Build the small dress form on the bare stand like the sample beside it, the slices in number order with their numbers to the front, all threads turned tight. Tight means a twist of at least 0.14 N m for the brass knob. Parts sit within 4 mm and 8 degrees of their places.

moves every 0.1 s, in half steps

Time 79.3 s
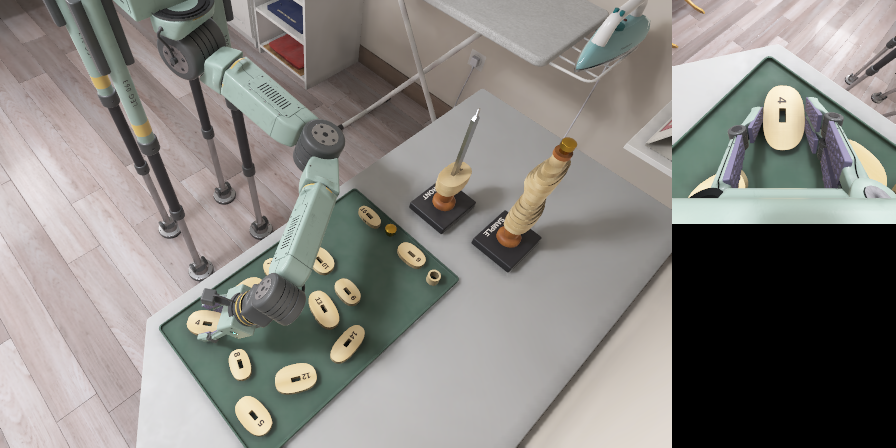C555 R443727345437576515517496598053e498683425

hold
hold
R502476501500496500500
R508448503500492500500
R523422512500480500500
R541412522500466500500
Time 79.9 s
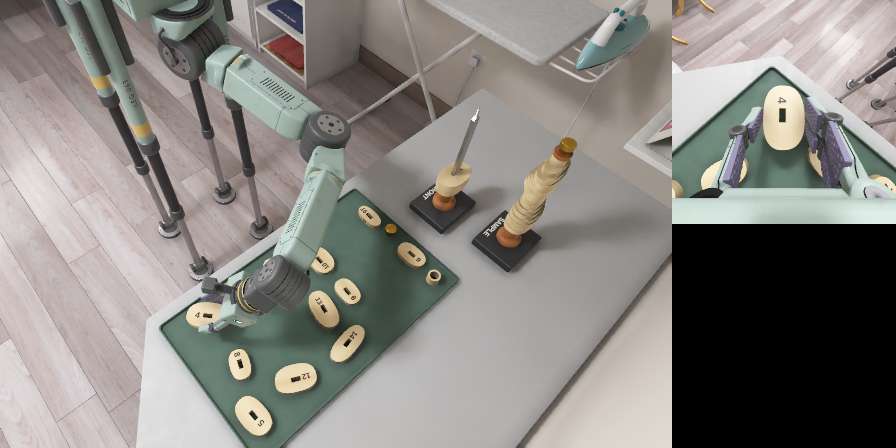C555 R446716346436577508508496600053e501680428

R561410532499448502500
R572414541499436502500
R577428544500432503500
R580438544502430501500
R581448542502430501500
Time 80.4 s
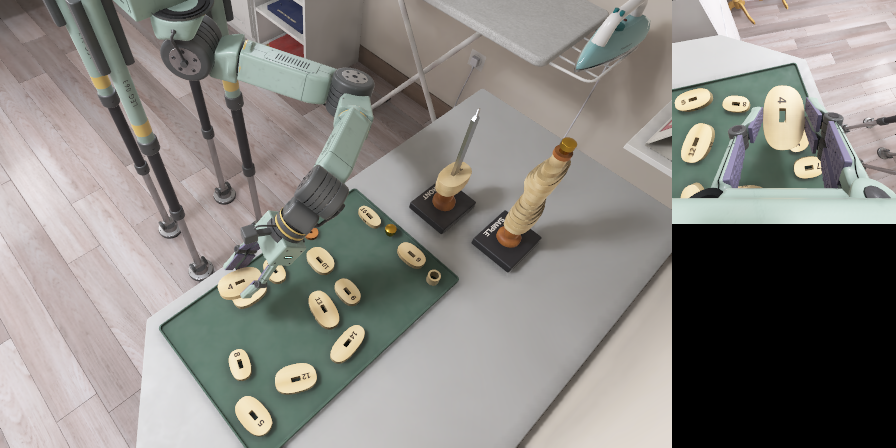C555 R465697356442576472452496588053e515674457

R580454544502430501500
R581458545502428501500
R580460544500430500500
R580460544500430500500e497468605
R578462543500430500500e492464588
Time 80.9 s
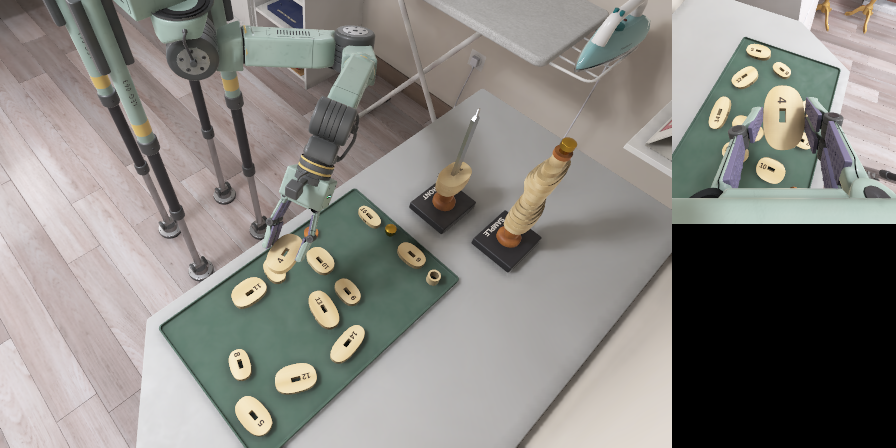C555 R485686368470576442409496542053e517666486

R576462541500430500500
R576462541500430500500
R575458543500428500500
R572460541502430501500
R569460538502430501500
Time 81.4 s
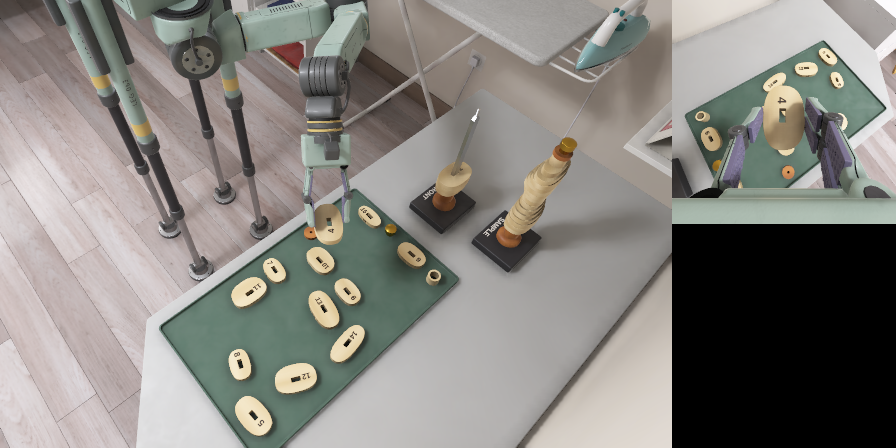C555 R504676379509576436402495481053e514653504

R568460540500430500500
R566460539500430500500
R564460537500428500500
R563458536500428500500
R562458538500428500500
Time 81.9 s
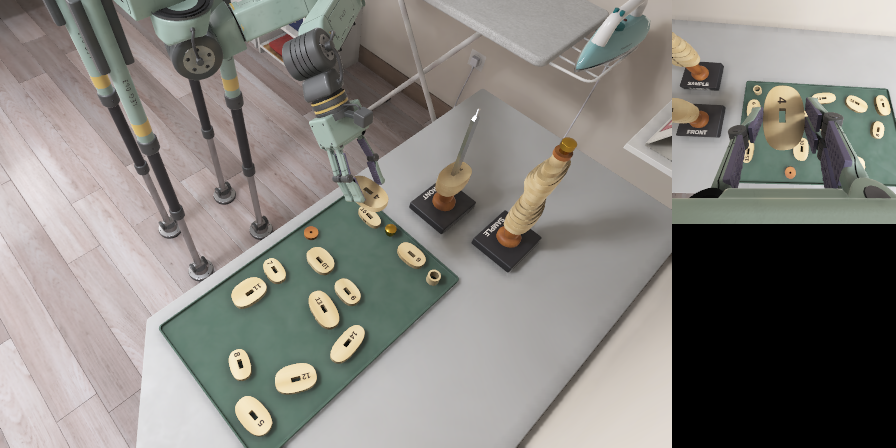C555 R521666388545576453432495427053e510635506

R560458537500428500500e491440466
R555460536500430500500e503468452
R555458536500428500500e505474446
R555458536500428500500
R559458538501428498500
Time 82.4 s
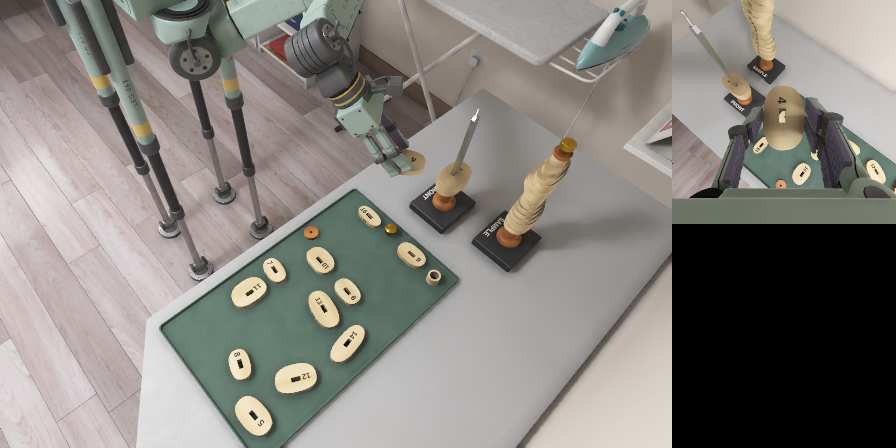C555 R536655398564576488488495401053e509624495

R562458541503428500500
R570460547502428501500
R575462550500430500500
R589466558500432500500
R598472562501436498500
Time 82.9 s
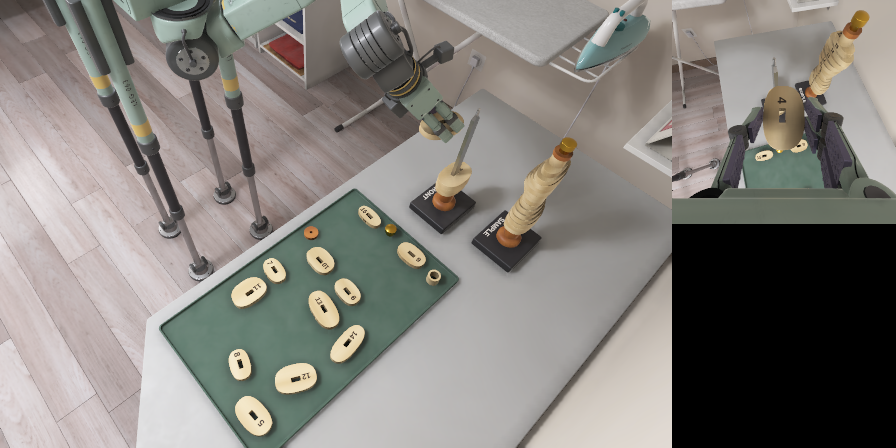C555 R555645411558577528548496412053e507615483

R597482561501450498500
R587492554501468498500
R566500541501484498500
R549504528
R528504516
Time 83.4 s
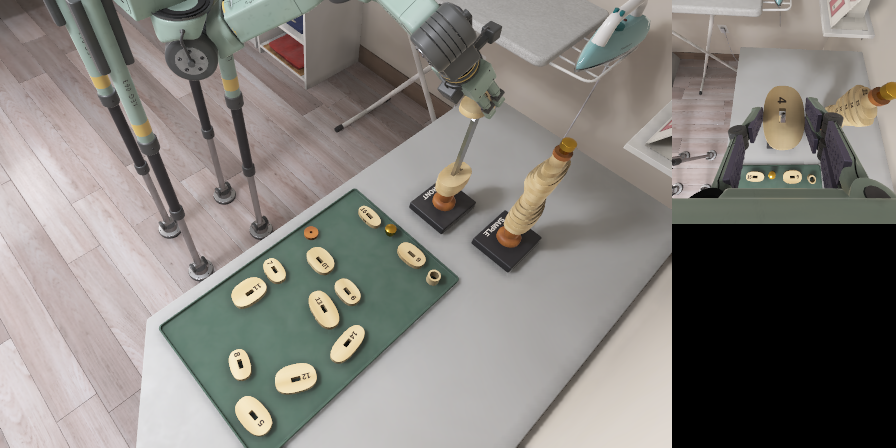C555 R573644422551576540566496425053e507616478

R514502508
R506502502
hold
hold
hold
R498506499500498500500
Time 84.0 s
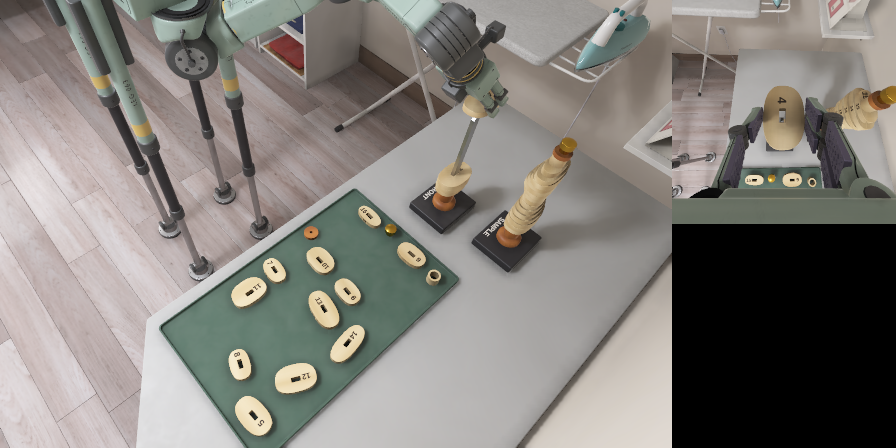C555 R574644423551576540565496424053e507616479

R498512499
R498520499
R499524502
R500532503
R502536501
